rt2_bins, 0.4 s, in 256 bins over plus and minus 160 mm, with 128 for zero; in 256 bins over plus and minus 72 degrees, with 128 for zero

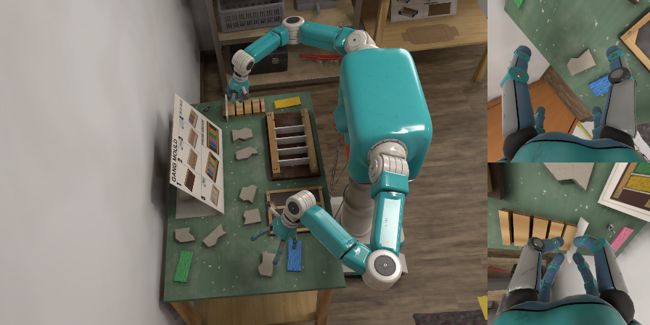R 543 -270 99, 24 2 -97, 89 -41 22, 24, tips 0 -19 123, 19 0 124, 0 18 123, -19 0 123. L 399 425 146, 43 18 -89, 4 -98 -18, 126, tips 0 73 123, 73 0 123, 0 -73 123, -73 0 123. Base. Camera 349 1031 1509, 9 -56 -82, -99 -1 -11

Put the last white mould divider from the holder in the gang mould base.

0 164 108 112 127 148 103 206 128 128 128 128 128 128 128 128 128 128 128 128 128 128 128 128 128 128 0 128 128 128 128 128 128 128 128 128 128 128 128 128 128 128
